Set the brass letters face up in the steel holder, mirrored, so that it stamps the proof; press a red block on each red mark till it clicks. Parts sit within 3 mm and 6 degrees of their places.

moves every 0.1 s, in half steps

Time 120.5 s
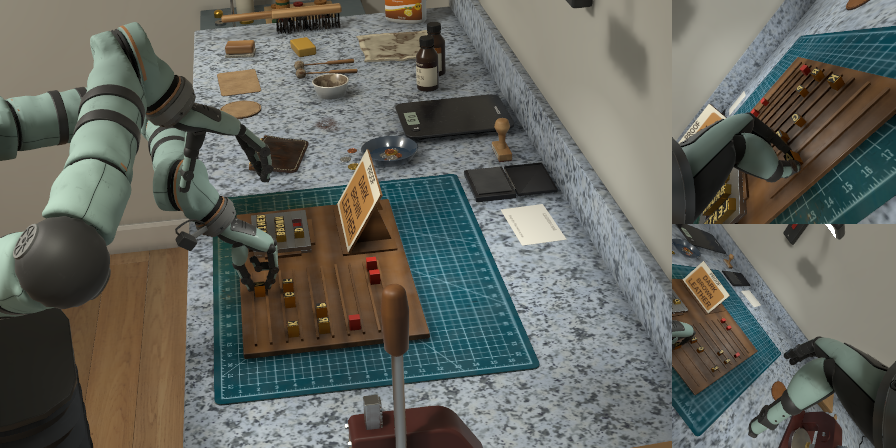C529 R456657561500600500596500527080t513490603i518589604m503590605e423639485 L456729613500600500401500488003t513472605i513448605m506464560e408681681

L497482501m500500497
L498468503i502514495
L500462512499500502500m500500497
L505464524499500506500
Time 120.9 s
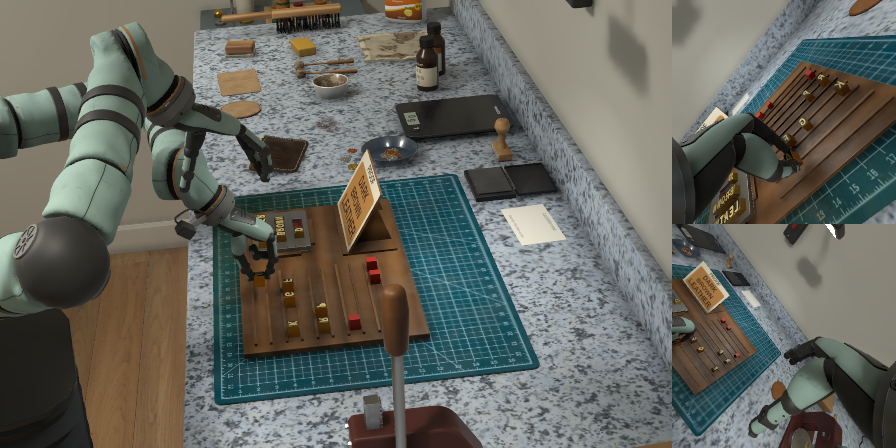C529 R456657561500600500596500527080t513490603i518589604m503590605e423639485 L457724614499600500401499488003t512471605i513448605m506463557e407677682

L513476546500500509500
L522488567499500511500m500500498
L526494584498502512500
L528496589499502511500
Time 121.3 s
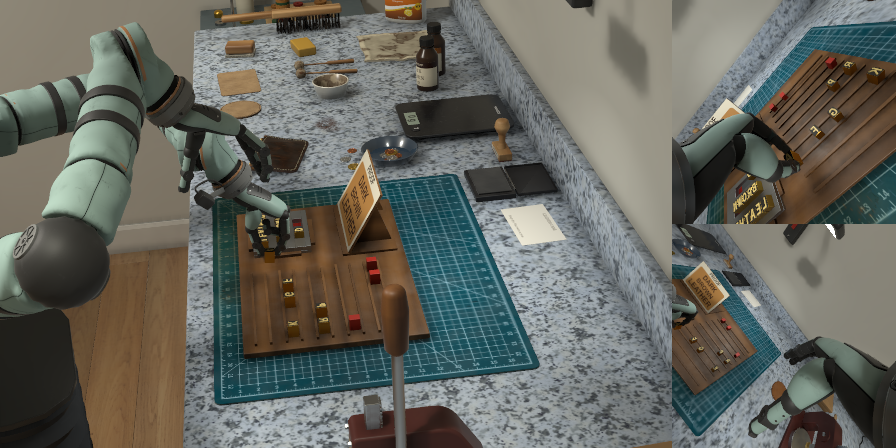C529 R456657561500600500596500527080t513490603i518589604m503590605e423639485 L461721627491600499401491489003t512471605i513448605m506463555e402676690

L529498590499500511500m500499498
L528498589500500512500
L525498586500502512500
L524500576499502511500
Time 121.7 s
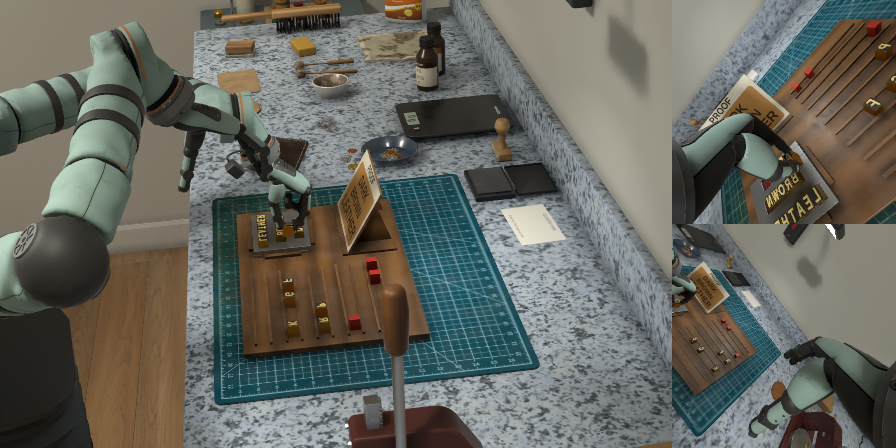C529 R456657561500600500596500527080t513490603i518589604m503590605e423639485 L468722647482598498402482490003t512471605i513448605m506462553e397676696

L519500557
L510500535
L502498517
hold
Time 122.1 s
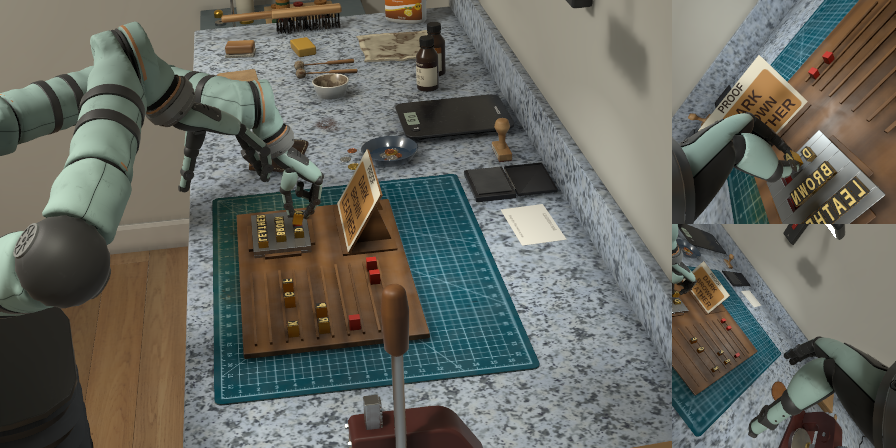C529 R456657561500600500596500527080t513490603i518589604m503590605e423639485 L471722656479598497403479491004t512471605i513448605m506462553e396677697

hold
hold
L497510498501496498500
L497522498503494495500
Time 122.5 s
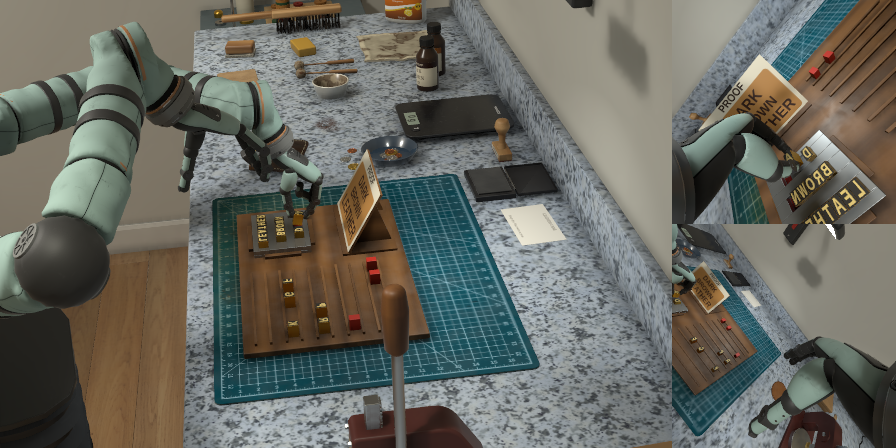C529 R456657561500600500596500527080t513490603i518589604m503590605e423639485 L471723656480598498403480489004t512471605i513448605m506462553e396678697

L496518500502496497500
L497510501
L500504500
L501502498501500498500
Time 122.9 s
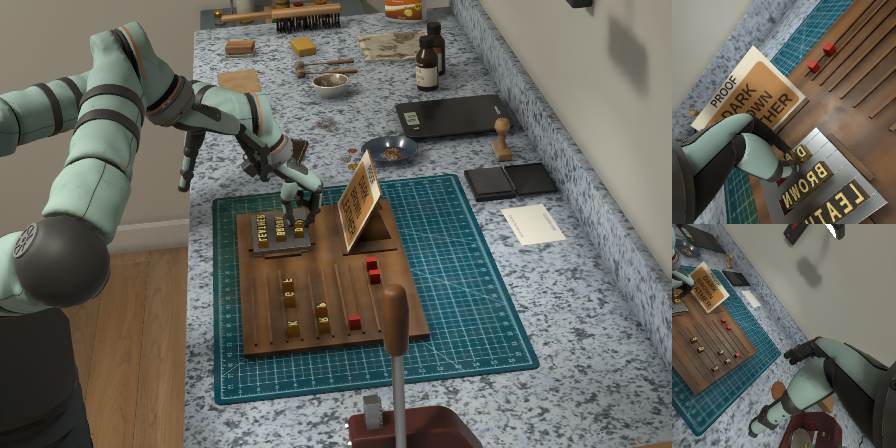C529 R456657561500600500596500527080t513490603i518589604m503590605e423639485 L471727656481598498403481487004t512471605i513448605m506462553e395679697

L498502496501500489500
L493502496503500479500
L490504497503500474500
L490506497501500473500
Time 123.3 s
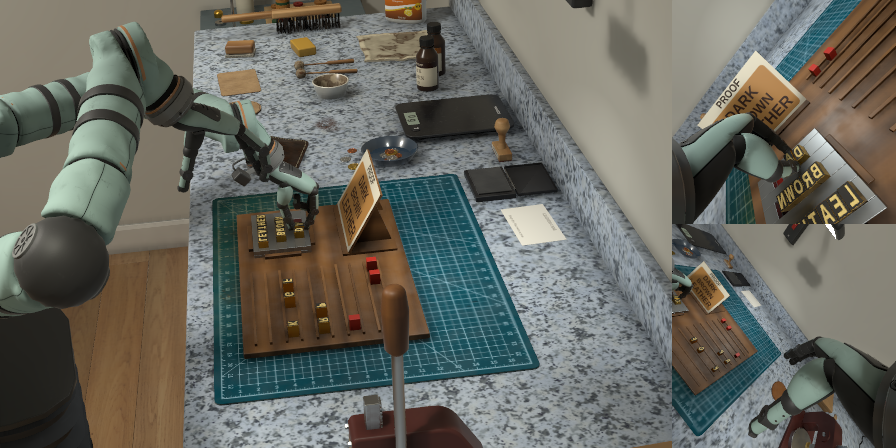C529 R455657561500600500596500527080t513490603i518589604m503590605e423639485 L470728655494600500401494487004t512472605i513448605m506462553e392682700

L494502499501500482500
hold
hold
Lt502489497i502510497
Lt501496499i501503499
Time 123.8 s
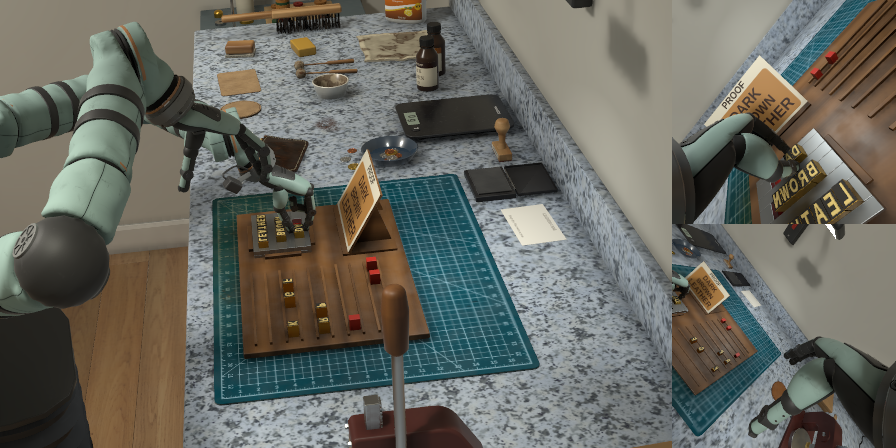C529 R456657561500600500596500527080t513490603i518589604m503590605e423639485 L470728655502600500401502487004t512472605i513448605m506462553e390683702

Lt500501500i500499500
Lt500501500
Lt500502500i500498500
Lt500502500i500498500
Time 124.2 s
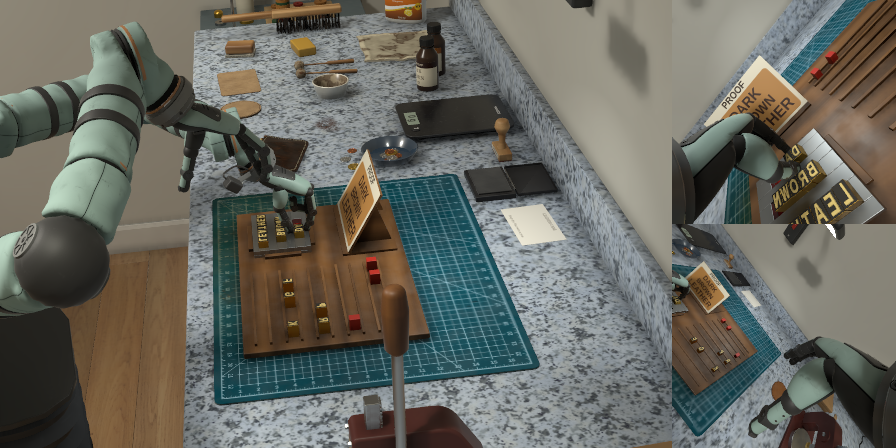C529 R456657561500600500596500527080t513490603i518589604m503590605e423639485 L470728655502600500401502487006t512473605i513447605m506462553e390683702

Lt500503500i500497500
Lt500504500i500499500
hold
Lt500504500
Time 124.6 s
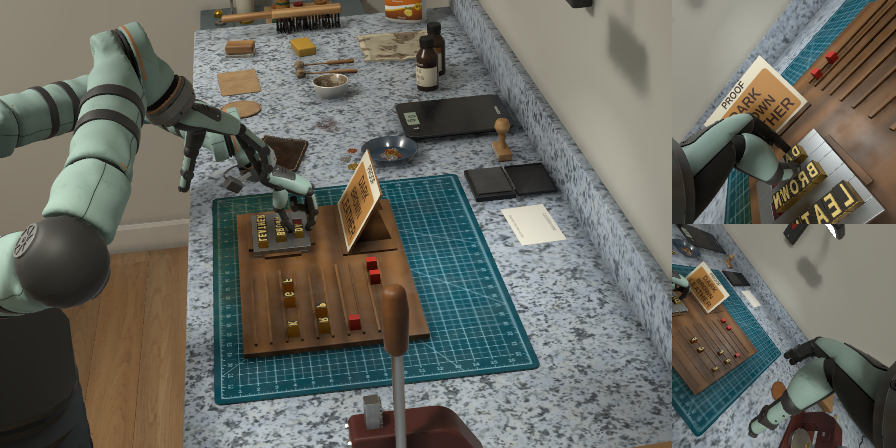C529 R456657561500600500596500527080t513490603i518589604m503590605e423639485 L470728655502600500401502487008t512474604i513445605m506462553e390683702

Lt500505500
L496488500
L497476498
L499472490t501504501
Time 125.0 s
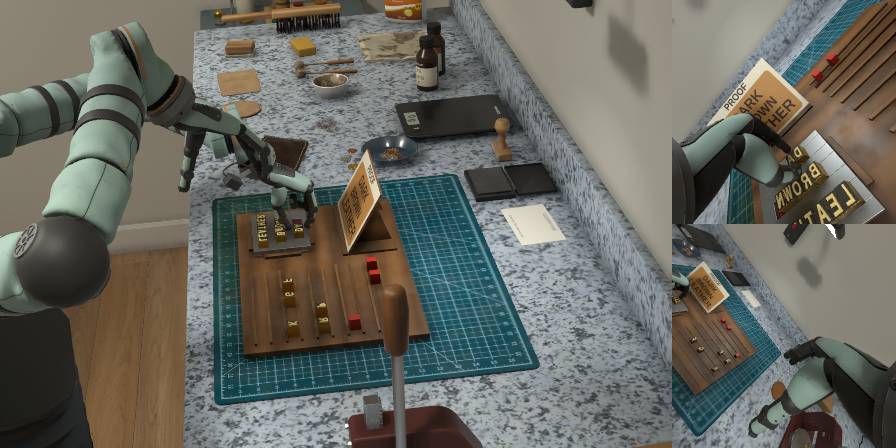C529 R456657561500600500596500527080t513490603i518589604m503590605e423639485 L470726655502600500401502487011t512477604i513445605m506462553e390682702

L501474478t500501501
L506482453m500501504
L513490429500502500500t500498500m500500505
L515494412m500500506
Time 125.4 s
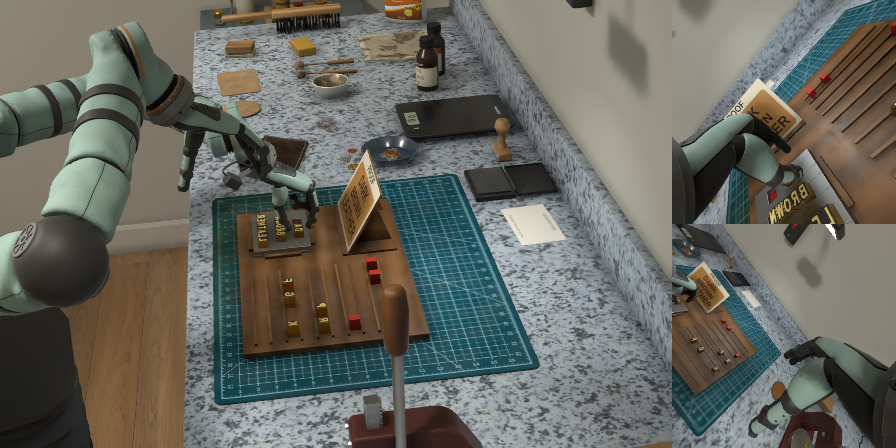C529 R456657561500600500596500527080t513490603i518589604m503590605e423639485 L472723645502600500401502487012t512478605i513445605m506463556e396681696

L517496401499502502500
L516496399m499499503
L513496399m499500502
L515496400500502500500
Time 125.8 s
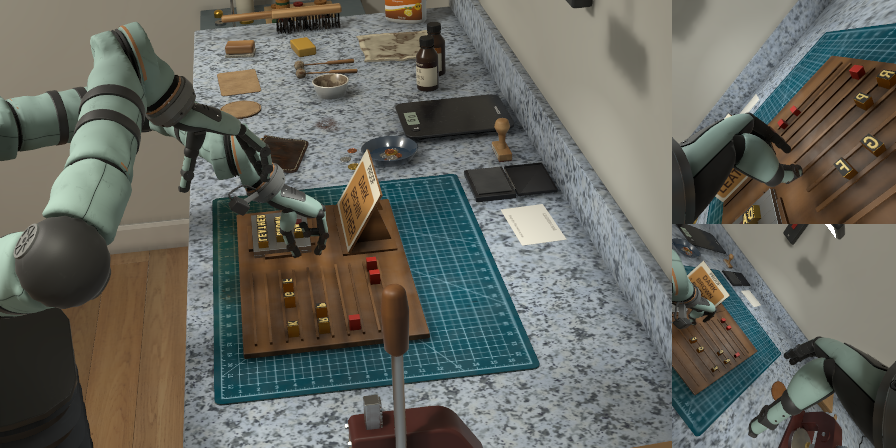C529 R456657561500600500596500527080t513490603i518589604m503590605e423639485 L476723623500600500401500488011t512477605i513445605m505462560e408681681

L515496400m500500501
L515498400m500500501
L517498401
L515498409498502499500m500500501
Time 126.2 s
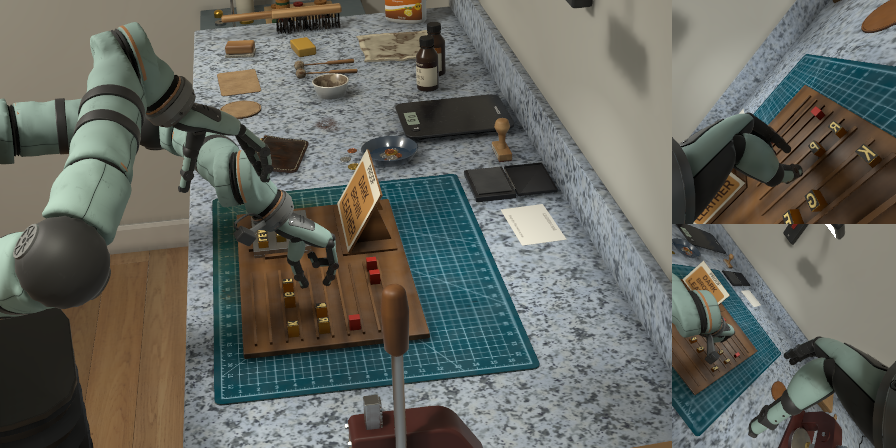C529 R456657561500600500596500527080t513490603i518589604m503590605e423639485 L480723600500600500401500489011t512477605i513445605m505463561e416680661

L512500422
L507502444
L504502465m500501501
L502498485
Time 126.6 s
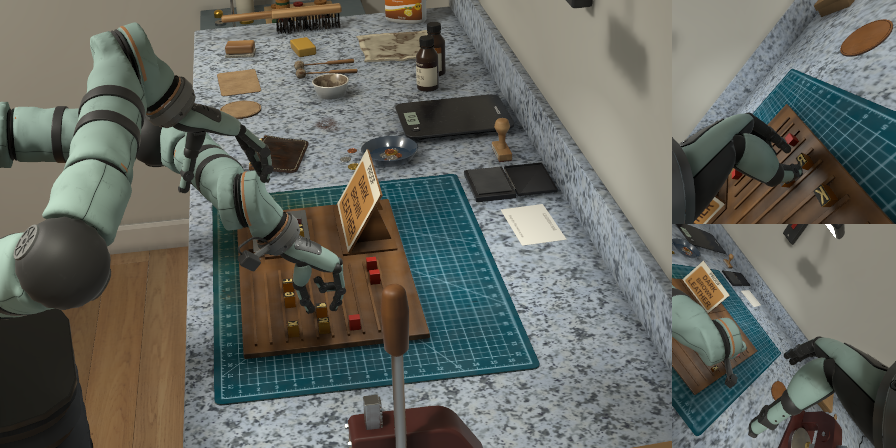C529 R456657561500600500596500527080t513490603i518589604m503590605e424639485 L482724587499600500401499490011t512477605i513445605m505463562e417681648

hold
hold
L496498502
L496500502t500502500i499498500
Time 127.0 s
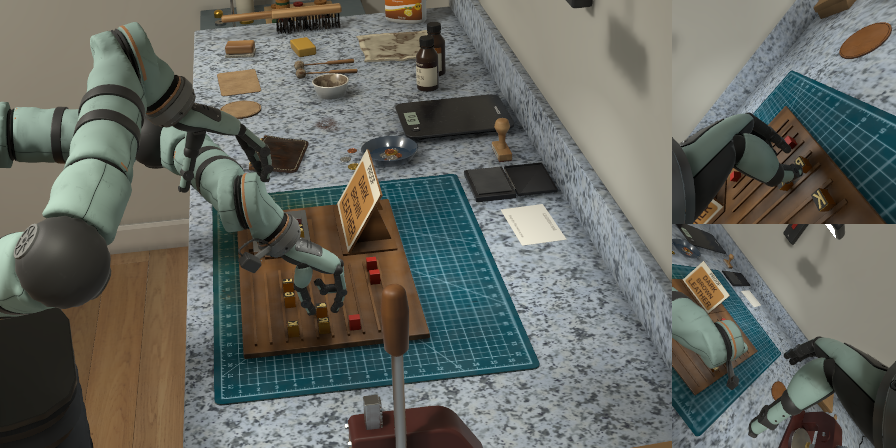C529 R456657561500600500596500527080t513490603i518589604m503590605e424639485 L482724586500600500401500490010t512477605i513445605m505464562e417681648

L496512502500498500500
L496526502
L496522502500498500500i500499500
L498512503
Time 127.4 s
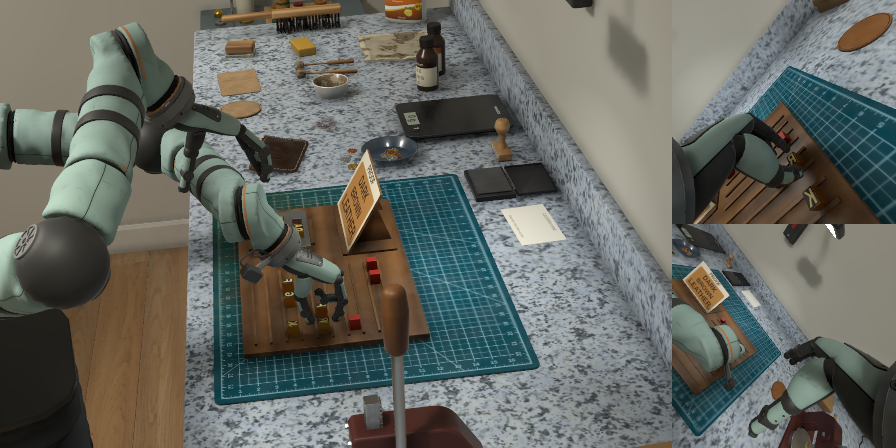C529 R456657561500600500596500527080t513490603i518589604m503590605e424639485 L482728587500600500401500489013t512479605i512443605m505464562e417683647

L496504502
hold
hold
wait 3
L498496503
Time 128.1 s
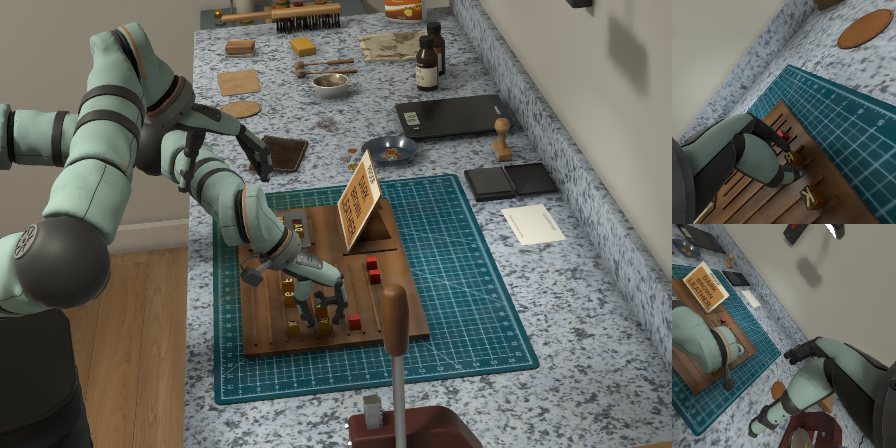C529 R456657561500600500596500527080t513490603i518589604m503590605e424639485 L482729587500600500401500488013t512479605i513443605m505464562e417684647

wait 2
L496496502
hold
Lt500496500i500503500
Lt500494500i500505500
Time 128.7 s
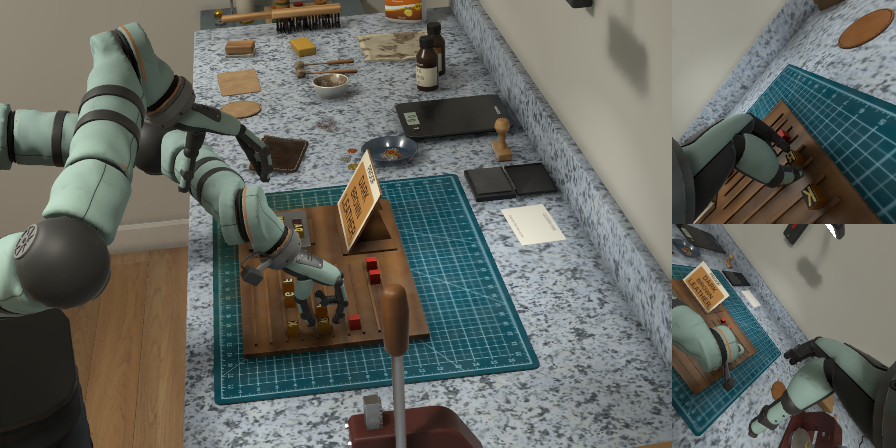C529 R456657561500600500596500527080t513490603i518589604m503590605e424639485 L482729587500600500401500488013t512479605i513443605m505464562e417684648

Li500505500
Lt500494500i500506500
Lt500495500i500506500
Lt501497499i501503499
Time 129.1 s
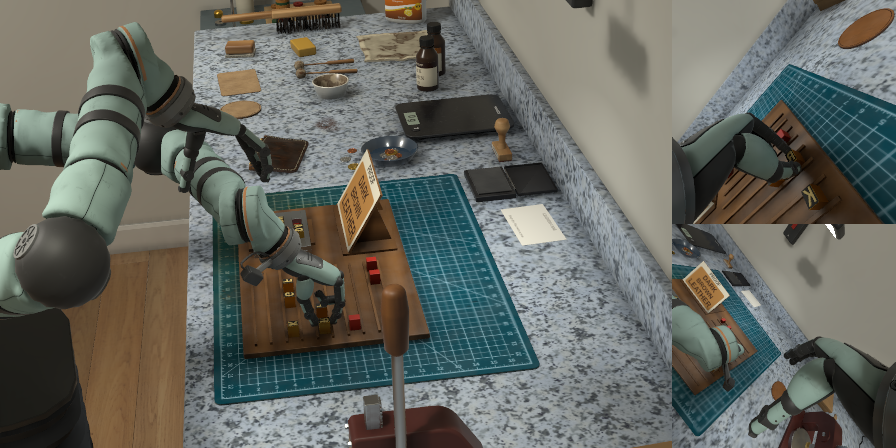C529 R456657561500600500596500527080t513490603i518589604m503590605e424639485 L482729587500600500401500488005t512473605i513448606m505464562e417684648

Lt501492497i501508497m500500498
Lt501487495i502512495m500500497
L497494501t501486495i502513495
L497480501t501486495i502513495m500500497
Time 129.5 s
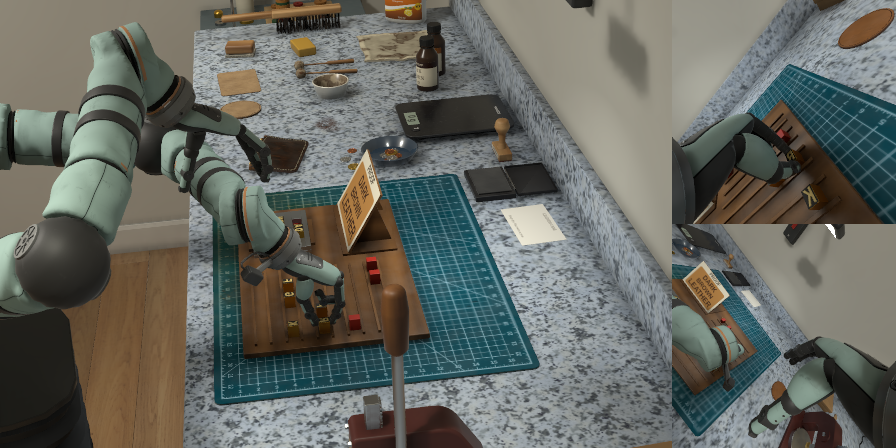C529 R456657561500600500596500527080t513490603i518589604m503590605e424639485 L482729587500600500401500488003t512472604i513449605m505464560e417684648

L496466502m500500497
L496462511499500502500
L493464524m500500497
L488476549500500504500
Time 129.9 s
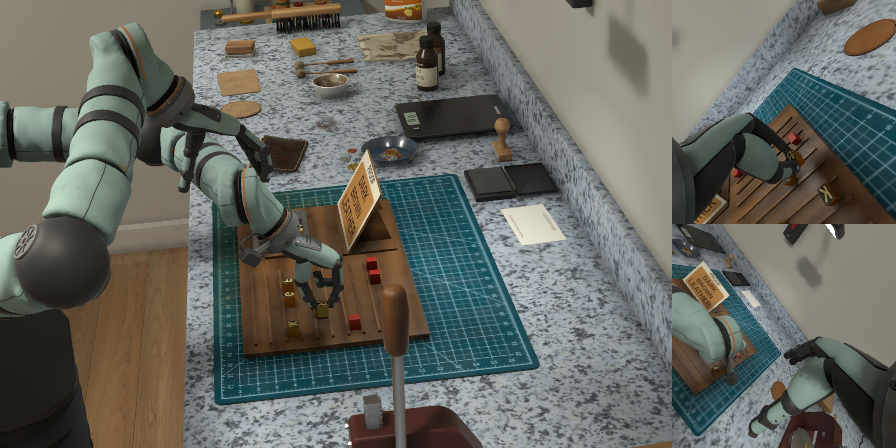C529 R456657561500600500596500527080t513490603i518589604m503590605e424639485 L481722589499600499401499488003t512472604i513449605m505463557e417680650

L486488573501500507500
L486494586500500509500m500500498
L484496590498502508500e481498574
L484498590498502508500
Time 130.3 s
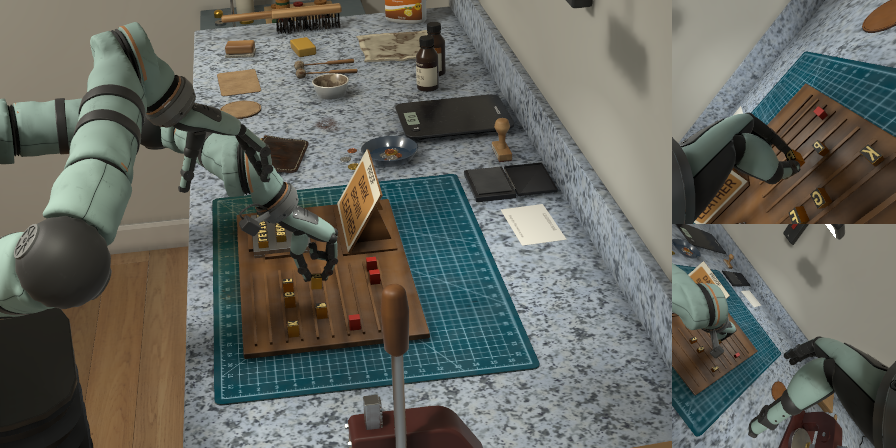C529 R456657561500600500596500527080t513490603i518589604m503590605e423639485 L479721607494600499401494489003t512472604i513449605m505463555e414680666

L484498590500500509500m500499498
L484498590500500509500
L484498590500500509500
L484498590501500507500
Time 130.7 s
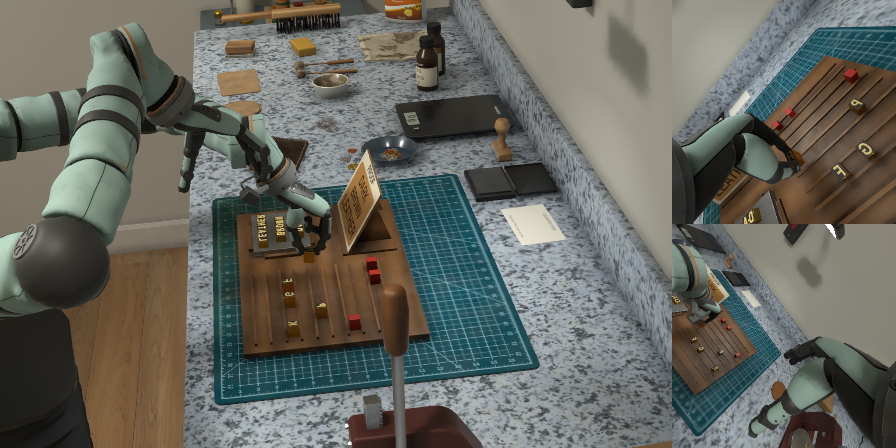C529 R456657561500600500596500527080t513490603i518589604m503590605e423639485 L476721626488599498401488489004t512472604i513449605m505462553e408680681

L484498590501500507500
L482496589500502509500
L482496589500502509500
L484498585499500506500
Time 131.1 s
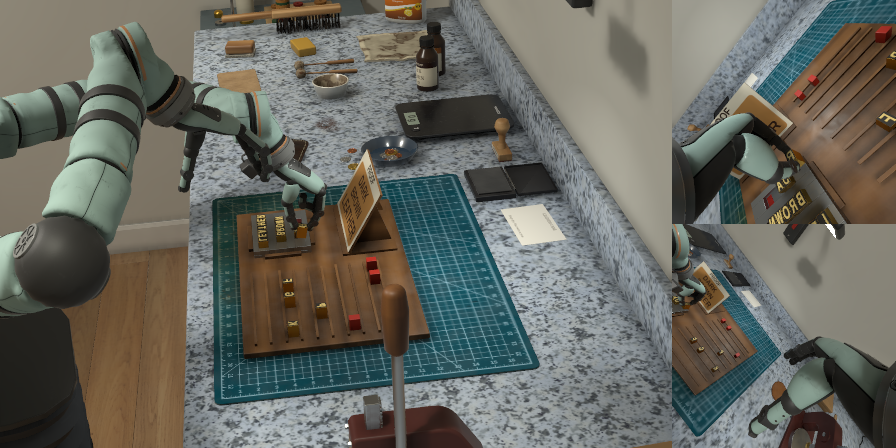C529 R456657561500600500596500527080t513490603i518589604m503590605e423639485 L473721646482598498402482491004t512472604i513449605m505462553e400680692

L486502577499500506500
L490502559
L493498537
L496498516502500501500
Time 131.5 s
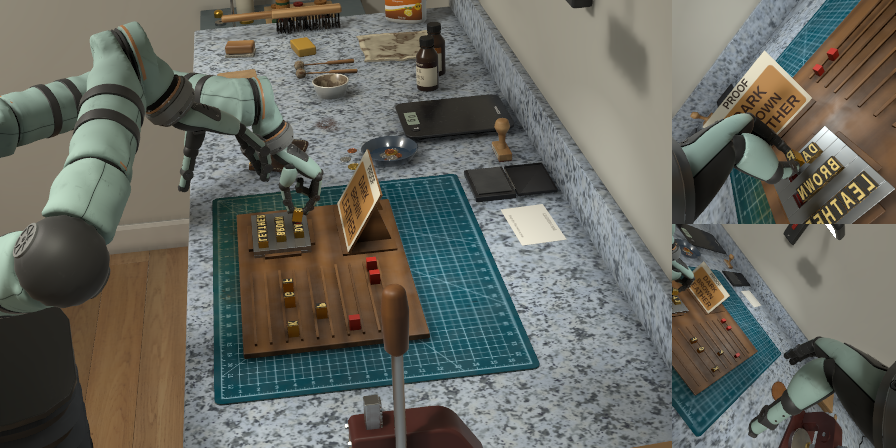C529 R456657562500600500596500527080t513490603i518589604m503590605e423639485 L471722659480598497403479491004t512472604i513449605m505462553e394680699

hold
hold
hold
L497498501
hold
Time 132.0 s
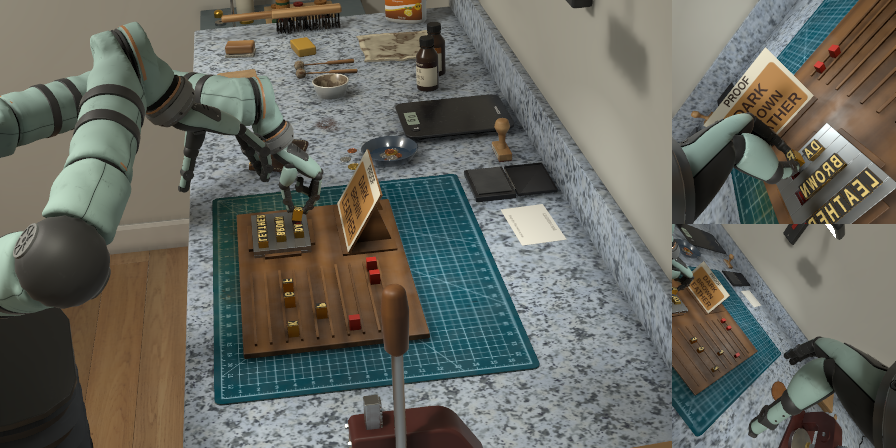C529 R456657561500600500596500527080t513490603i518589604m503590605e423639485 L471722660479598498403479491004t512472604i513449605m505462553e394680699

hold
L497498498
hold
hold
hold
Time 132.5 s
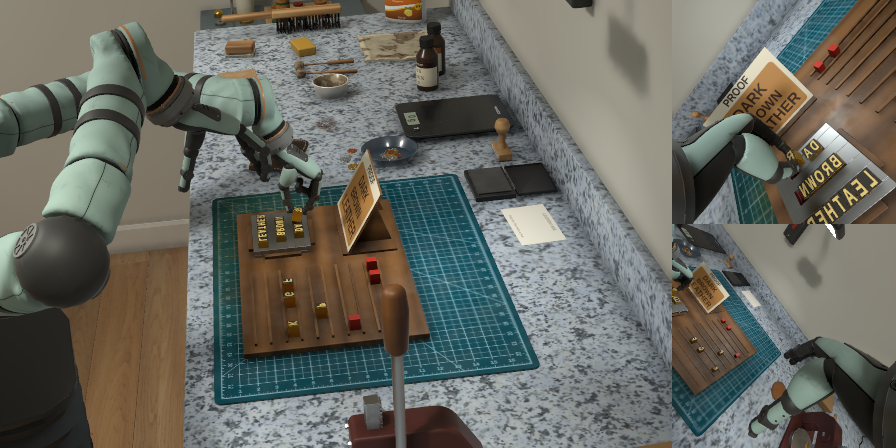C529 R456657561500600500596500527080t513490603i518589604m503590605e423639485 L471722659479598498403479491004t512472604i513449605m505462553e394680699

L497508501501496498500
L495520502500492496500
L495518502500494496500
L497510501
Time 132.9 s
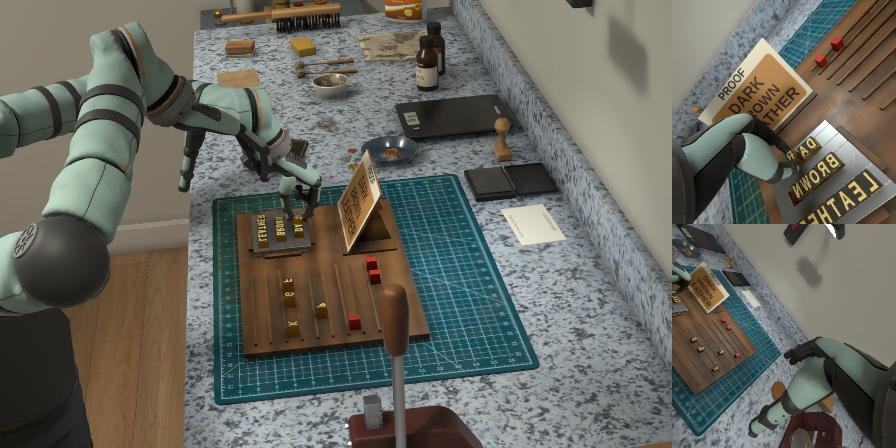C529 R456657561500600500596500527080t513490603i518589604m503590605e423639485 L470726660481598497403481487004t512472604i513449605m505462553e393682699

L501504498
L504500498501500498500
L499500497501500489500
L493502496503500479500
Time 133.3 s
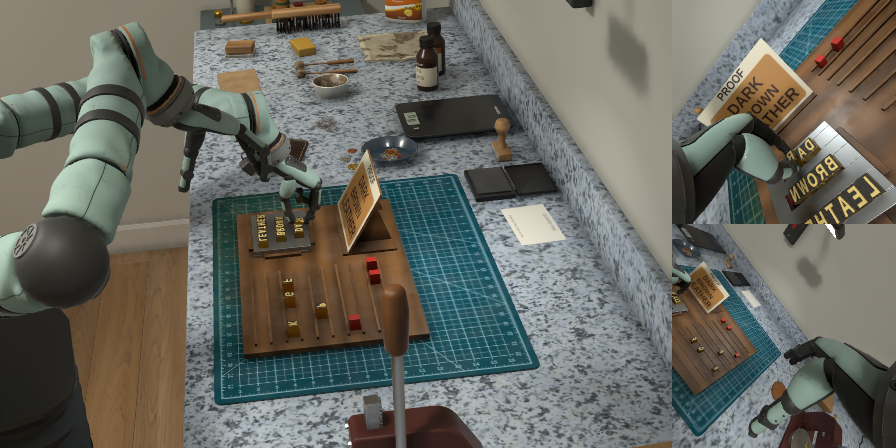C529 R456657561500600500596500527080t513490603i518589604m503590605e423639485 L471727659487599498402487486004t512472604i513449605m505462553e393683699

L490504497504500472500
L489506499501500473500
L491502500500500484500
L496500500501500494500
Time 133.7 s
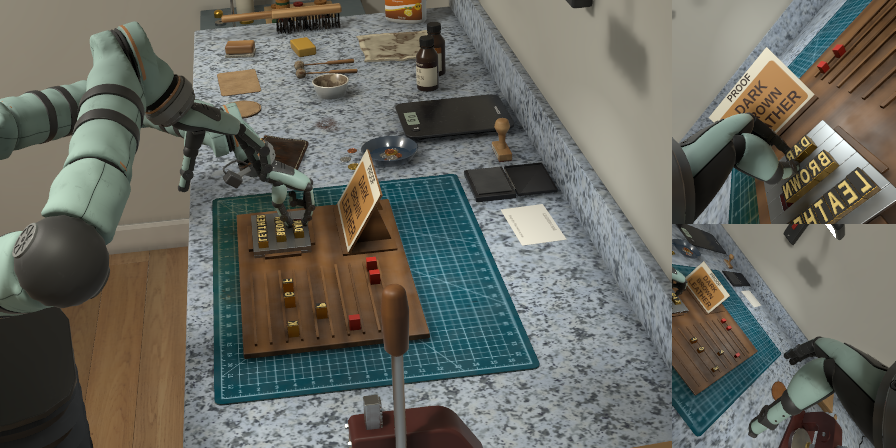C529 R456657561500600500596500527080t513490603i518589604m503590605e423639485 L470728659502600500401502486004t512472604i513449605m505462553e388687703

L498498499
hold
Lt502490497i502510497
Lt501497499i501503499
Lt500501500i500499500
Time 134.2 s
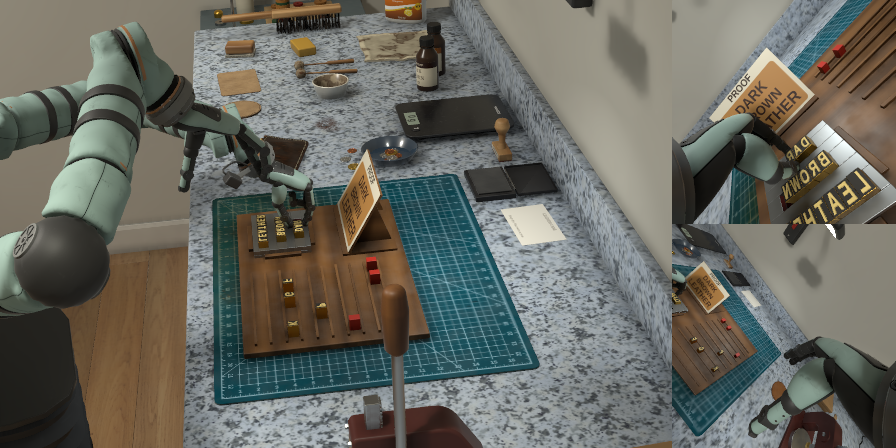C529 R456657561500600500596500527080t513490603i518589604m503590605e423639485 L470728659502600500401502486004t512473604i513449605m505462553e387687703

Lt500501500
Lt500502500i500498500
Lt500502500i500499500
Lt500502500
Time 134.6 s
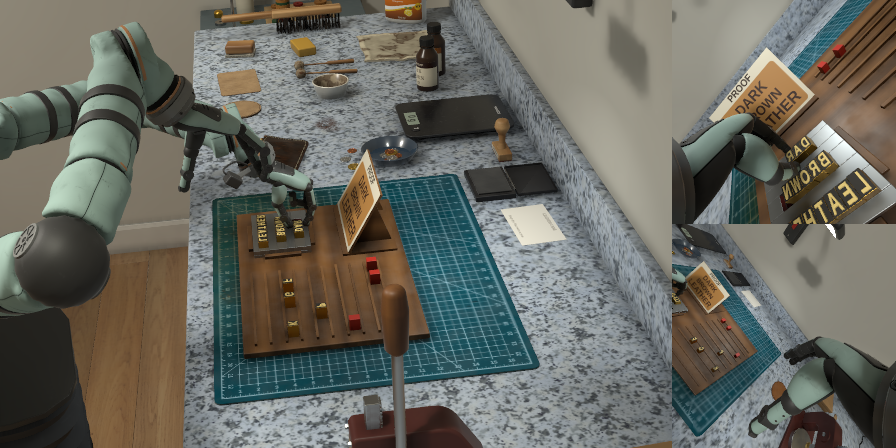C529 R456657561500600500596500527080t513490603i518589604m503590605e423639485 L470728659502600500401502486007t512474604i513446605m505462553e387687703

Lt500503500
hold
L498488499
L497476498t500504501
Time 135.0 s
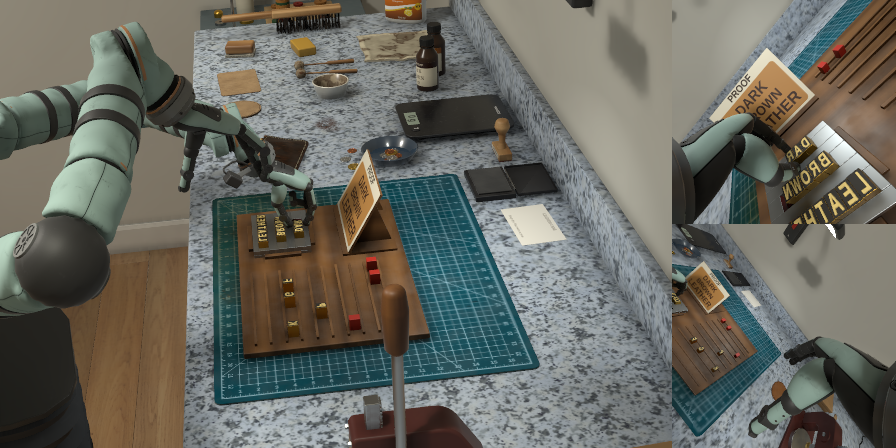C529 R456657561500600500596500527080t513490603i518589604m503590605e423639485 L470728659502600500401502486008t512475604i513446605m505462553e388687703

L496472491
L498474478t500501501i499499500m500501504
L500482452
L501490429499502502500i500499500m500501507
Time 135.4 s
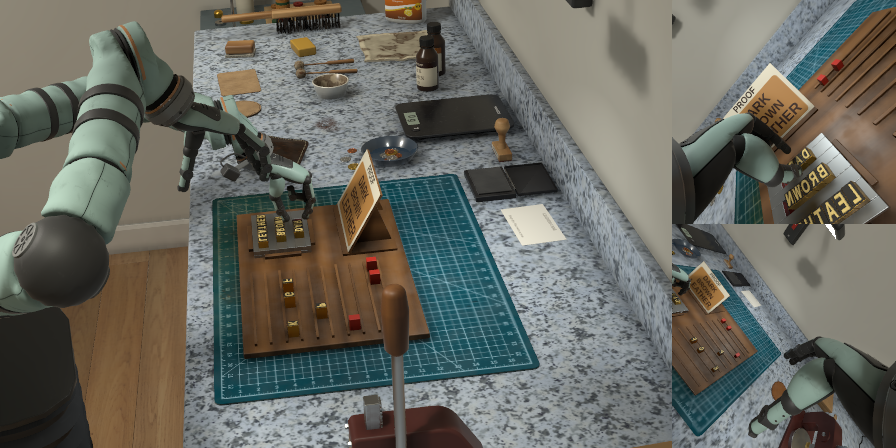C529 R455657562500600500596500527080t513490603i518589604m503590605e423639485 L470723653502600500401502486010t512477605i513445605m505463555e391684701

L500496415
L500496410
L500496410m500500502
L498498411502502501500m500500502
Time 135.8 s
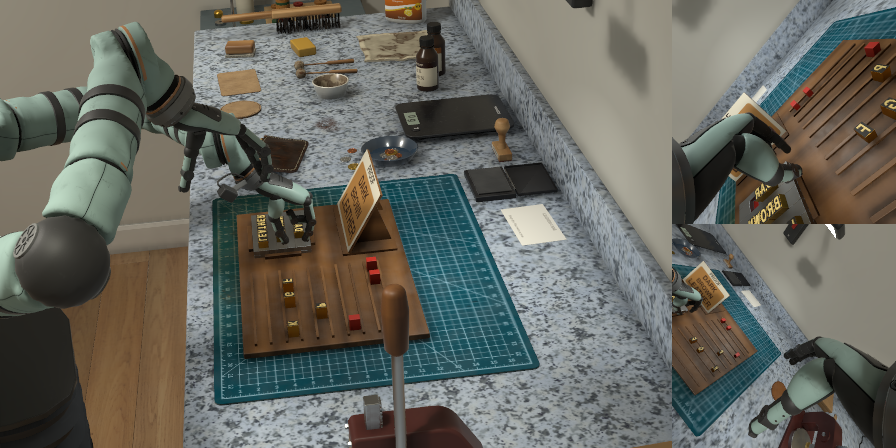C529 R456657561500600500596500527080t513490603i518589604m503590605e423639485 L470723634501600500401501487010t512477605i513445605m505464560e401685691

L499496412
L499496412499502502500
L499496412m500499501
L499498412
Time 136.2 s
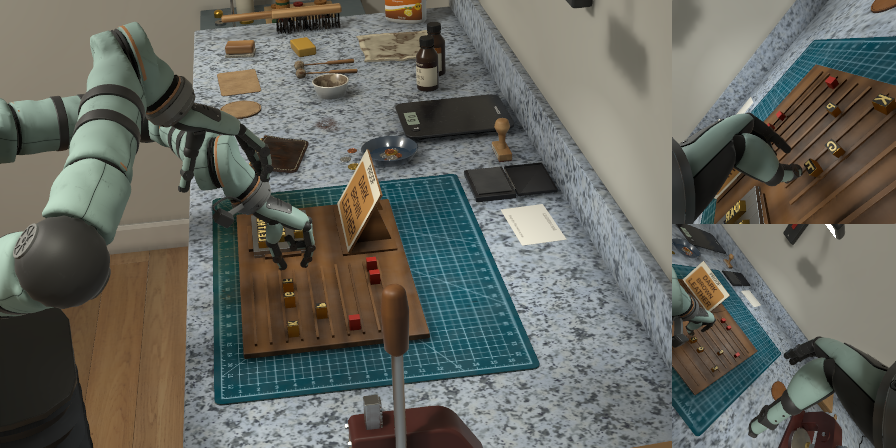C529 R456657561500600500596500527080t513490603i518589604m503590605e423639485 L470723614500600500401500488010t512477605i513445605m505464562e409684677

L499496412498502499500
L499496412
L499500417500502500500
L498502423
